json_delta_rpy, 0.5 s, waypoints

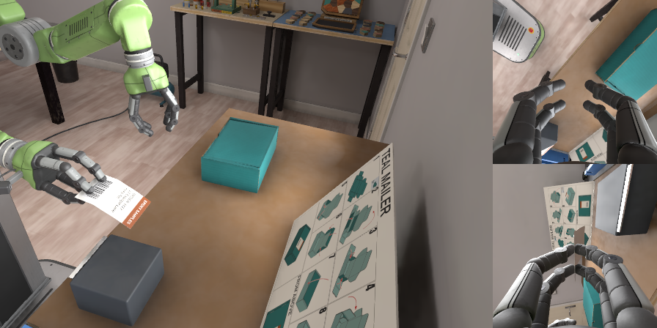R 448 -59 165, 99 1 -17, -17 0 -99, 0, tips 18 -6 146, 18 6 146, -18 5 145, -18 -6 146. L 452 181 170, 17 2 -99, 78 61 14, 29, tips 19 22 147, 18 -22 147, -18 -23 146, -18 22 146. Base. Camera 842 -470 593, -20 79 -58, 95 29 6

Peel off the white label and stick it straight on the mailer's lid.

{"right": {"position": {"x": 0.1, "y": -1.0, "z": -0.4}, "rotation": {"roll": 0.0, "pitch": 0.1, "yaw": -0.1}, "thumb": {"thumb_x": 0.0, "thumb_y": 10.8, "thumb_z": -5.3}, "index": {"index_x": 0.0, "index_y": -14.1, "index_z": -7.3}, "middle": {"middle_x": 0.0, "middle_y": -13.9, "middle_z": -6.5}, "ring": {"ring_x": 0.0, "ring_y": 13.8, "ring_z": -6.9}}, "left": {"position": {"x": 0.4, "y": -0.9, "z": 0.1}, "thumb": {"thumb_x": 0.0, "thumb_y": 0.1, "thumb_z": 0.0}, "index": {"index_x": 0.0, "index_y": 0.1, "index_z": 0.1}, "middle": {"middle_x": 0.0, "middle_y": -0.3, "middle_z": 0.1}, "ring": {"ring_x": 0.0, "ring_y": 0.3, "ring_z": 0.1}}, "base": {"forward": 37.0, "left": 129.8, "turn_left": 0.5}}
